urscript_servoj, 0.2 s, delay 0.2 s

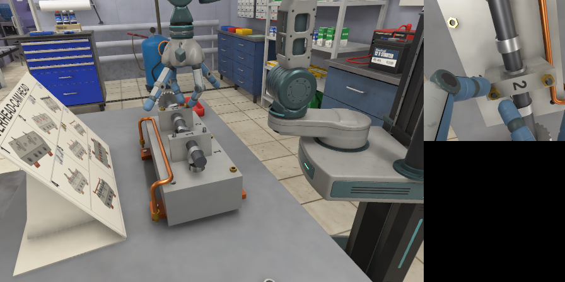R joints 5 -20 -6 108 0 78 52, 514 56 179, 1 0 -100, 79 -62 0, 21, tips 0 -20 157, 124 0 138, 0 20 158, -124 0 138. Torso joints 547. Base. Camera 386 738 413, 8 -88 -47, -100 -8 -3
servoj([0.0950, -0.3404, -0.1066, 1.8780, 0.0053, 1.3643, 0.9068])
rq_move(222)
set_thumb([0.000, -0.020, 0.157])
set_index([0.124, 0.000, 0.138])
set_middle([0.000, 0.020, 0.158])
set_ring([-0.124, 0.000, 0.138])
set_torso([0.547])
set_base([0.000, 0.000, 0.0000])

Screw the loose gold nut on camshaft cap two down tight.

servoj([0.2241, -0.5233, -0.0729, 1.8427, -0.0182, 1.3660, 0.0051])
rq_move(223)
set_middle([0.000, 0.020, 0.157])
set_base([0.000, 0.000, 0.0002])
